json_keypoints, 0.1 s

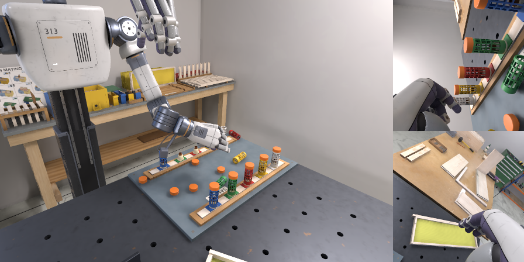R 633 30 1337, 0 0 -100, 100 0 0, 96, tips 15 -12 123, 21 106 124, 4 106 125, -13 107 122, -28 104 102. L 558 307 975, -5 74 -67, -96 -22 -17, 26, tips 15 -19 124, 15 -75 126, 7 -44 74, -10 -40 66, -21 -39 59. Base. Camera 1039 -214 1378, -69 59 -43, 65 76 1
{"right": {"points": [633.1, 30.5, 1457.4, 575.1, 30.3, 1337.4, 691.1, 30.4, 1337.4], "thumb": [15.0, -12.0, 123.1], "index": [21.1, 105.6, 124.2], "middle": [4.0, 106.3, 125.3], "ring": [-12.5, 106.7, 121.6], "little": [-28.1, 104.4, 102.2]}, "left": {"points": [564.1, 218.2, 1055.6, 535.6, 301.7, 971.1, 579.6, 312.0, 978.8], "thumb": [15.0, -18.7, 124.4], "index": [14.9, -75.2, 125.8], "middle": [6.6, -43.9, 74.3], "ring": [-9.9, -40.2, 65.7], "little": [-21.1, -38.8, 59.4]}, "base": [0.0, 0.0, 0.000]}

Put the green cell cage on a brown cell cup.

{"right": {"points": [633.5, 30.0, 1457.1, 575.4, 30.0, 1337.1, 691.4, 30.1, 1337.0], "thumb": [14.9, -12.0, 123.1]}, "left": {"points": [598.8, 175.6, 1053.8, 575.1, 254.7, 963.8, 619.0, 265.5, 973.6], "thumb": [14.8, -18.8, 124.4], "index": [14.8, -75.0, 125.8], "middle": [6.6, -43.9, 74.4], "ring": [-10.0, -40.3, 65.9], "little": [-20.9, -38.8, 59.3]}, "base": [0.0, 0.1, 0.000]}
